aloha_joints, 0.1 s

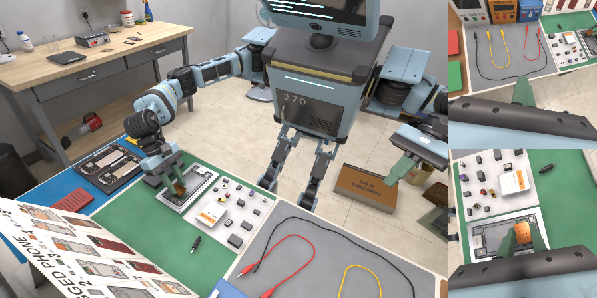R joints 111 32 -76 60 -75 79 -64, 657 -186 899, 2 50 -87, 100 -2 1, 30. L joints 94 81 -41 134 85 -74 -153, 457 305 1042, 58 -27 -77, -44 -90 -1, 0. Torso joints 374. Base. Camera 984 209 1452, -63 -44 -64, -57 82 0
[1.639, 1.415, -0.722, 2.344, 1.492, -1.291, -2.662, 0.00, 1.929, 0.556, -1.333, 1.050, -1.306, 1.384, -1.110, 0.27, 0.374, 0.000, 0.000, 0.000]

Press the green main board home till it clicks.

[1.639, 1.415, -0.722, 2.345, 1.492, -1.292, -2.661, 0.00, 1.920, 0.539, -1.337, 1.051, -1.314, 1.368, -1.098, 0.18, 0.374, 0.000, 0.000, 0.000]
